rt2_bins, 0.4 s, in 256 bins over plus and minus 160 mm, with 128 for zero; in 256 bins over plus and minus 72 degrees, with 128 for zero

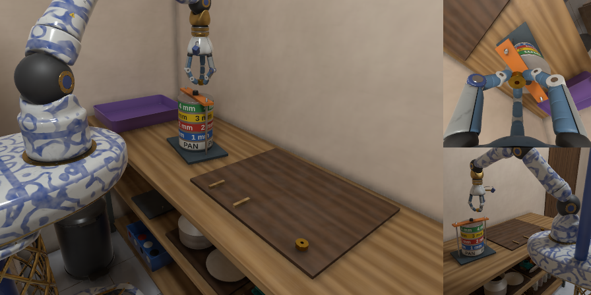R 580 69 294, 1 -1 -100, -14 99 -1, 23, tips 0 -19 145, 16 10 145, -18 12 146. Base. Camera -156 -725 553, 66 61 -43, 69 -72 3

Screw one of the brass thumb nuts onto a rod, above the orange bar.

0 154 204 125 128 128 177 240 128 128 128 127 128 127 128 128 127 128 128 128
